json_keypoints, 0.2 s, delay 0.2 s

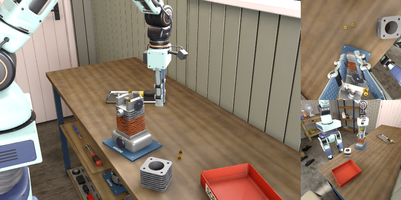R 509 134 216, 0 0 -100, -59 -81 0, 20. Base. Camera 97 -823 680, 33 85 -41, 93 -38 -3
{"arm": {"points": [509.1, 133.9, 336.1, 521.3, 150.6, 216.2, 497.7, 118.2, 216.0]}, "base": [0.0, 0.0, 0.000]}

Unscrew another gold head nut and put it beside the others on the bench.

{"arm": {"points": [457.9, 163.3, 373.0, 476.1, 170.6, 252.9, 438.1, 157.9, 253.0]}}
